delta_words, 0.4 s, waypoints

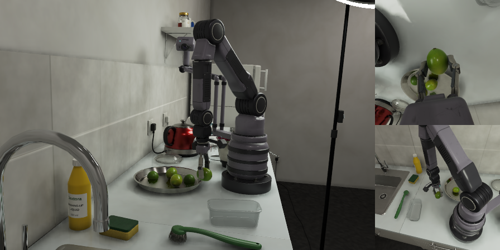R 71 347 1112, 9 99 8, -43 12 -90, 43. Camera 457, 1 16 99, 100 -3 0

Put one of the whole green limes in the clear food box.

R right 8 up 15 near 68 tipnear 2 cw 27 tipleft 6 close 9
